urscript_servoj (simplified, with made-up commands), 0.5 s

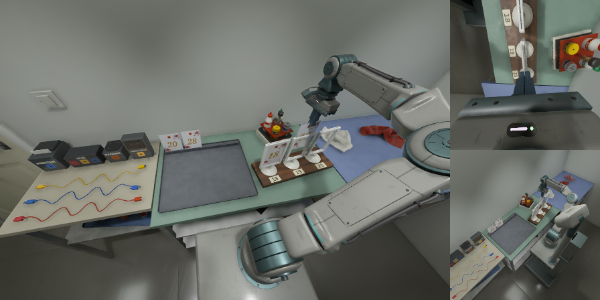R joints 88 49 88 88 -50 90 81, 458 -323 304, 0 -2 -100, 99 15 -1, 0. Torso joints 554. Base. Camera 1 136 714, 66 -12 -74, -17 -98 0
servoj([1.5328, 0.8528, 1.5359, 1.5349, -0.8756, 1.5705, 1.4095])
rq_move(254)
set_torso([0.554])
set_base([0.000, 0.000, 0.0000])

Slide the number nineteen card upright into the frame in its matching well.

servoj([1.5406, 0.9078, 1.4884, 1.6209, -0.9158, 1.4749, 1.4411])
set_base([0.000, 0.000, 0.0004])
